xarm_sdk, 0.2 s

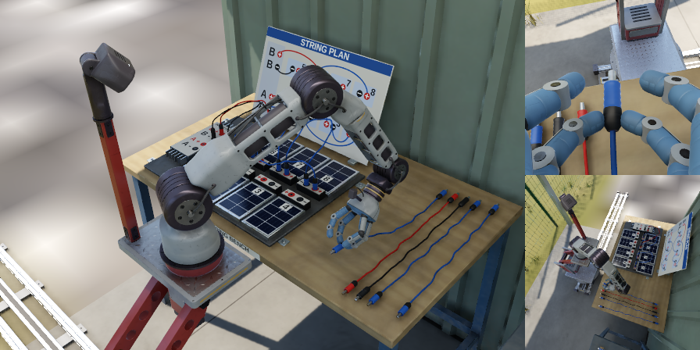R 571 -235 138, -79 6 -61, 13 99 -7, 43, tips 18 -29 147, 18 30 147, -18 14 145, -18 -14 145. Camera -415 -1007 1267, 55 60 -58, 71 -70 -6
arm.set_servo_cartesian([570.7, -235.3, 137.8, -173.2, -52.0, 167.4])
arm.set_gripper_position(292)
arm.move_thumb(18.4, -29.3, 146.8)
arm.move_index(18.4, 30.0, 146.9)
arm.move_middle(-18.4, 13.7, 144.7)
arm.move_ring(-18.4, -14.4, 144.8)

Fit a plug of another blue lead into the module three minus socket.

arm.set_servo_cartesian([548.7, -215.6, 197.3, -169.6, -48.7, 158.1])
arm.set_gripper_position(290)
arm.move_thumb(18.4, -29.2, 146.7)
arm.move_index(18.4, 29.9, 146.6)
arm.move_middle(-18.4, -5.0, 135.9)
arm.move_ring(-18.4, 4.3, 136.1)
